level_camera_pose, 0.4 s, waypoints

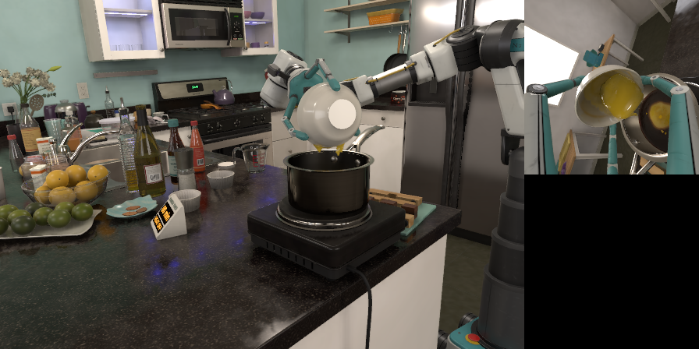R 125 102 709, 21 31 -93, -6 95 30, 107, tips 0 -59 198, 50 31 199, -52 34 199. Base. Camera 371, -2 28 96, 100 5 0
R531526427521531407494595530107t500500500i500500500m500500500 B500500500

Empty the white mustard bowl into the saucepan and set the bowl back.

R531525427521532408493595531092t500537496i453471490m548469490
